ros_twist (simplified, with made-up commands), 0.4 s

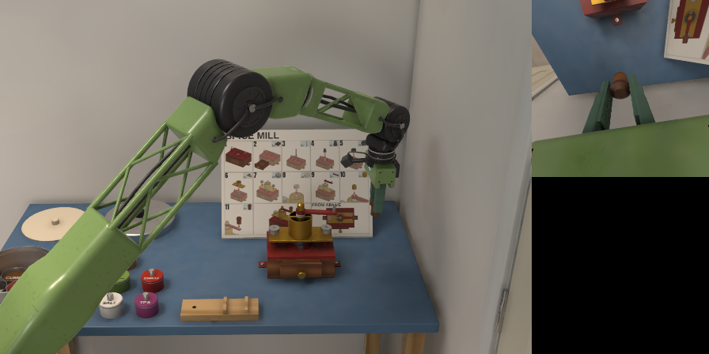R 1014 -228 170, -1 1 -100, 72 69 0, 27. Base. Camera -285 -900 1002, 70 55 -46, 61 -79 -1

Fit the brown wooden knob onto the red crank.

twist: {linear: {x: -0.116, y: 0.165, z: 0.102}, angular: {x: 0.05, y: 0.04, z: 0.42}}
gripper: {position: 0.000}
cmd_vel: {linear: {x: 0.000, y: 0.000}, angular: {z: 0.000}}
